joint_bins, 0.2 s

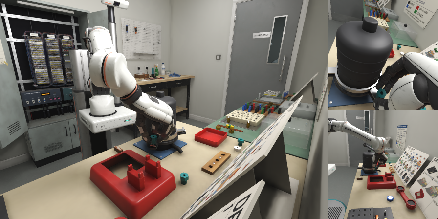R joints 17 42 69 7 101 -121, 661 -33 90, -25 9 -96, 35 94 0, 20, tips 22 46 177, 34 87 179, 9 89 178, -13 58 83, -31 57 75. Torso joints 465. Base. Camera 1123 -361 361, -74 61 -29, 63 77 1

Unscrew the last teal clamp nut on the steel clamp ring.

132 109 158 155 88 162 44 128 126 128 128 129 128 128 129 127 128 128 128 128 128 128 128 128 128 128
